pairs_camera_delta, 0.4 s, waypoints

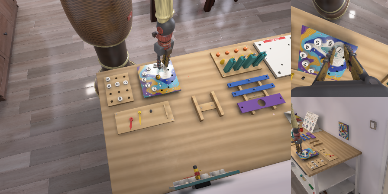R 97 -189 1025, 3 45 89, 81 -54 25, 32. Base. Camera 884, -3 -45 -89

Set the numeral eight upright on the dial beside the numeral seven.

position x=-11 y=-5 z=-17 rotation rx=+0.1 ry=+0.2 rz=+0.7 grip=+3 | base forward=+0 left=+0 turn_left=+0.0
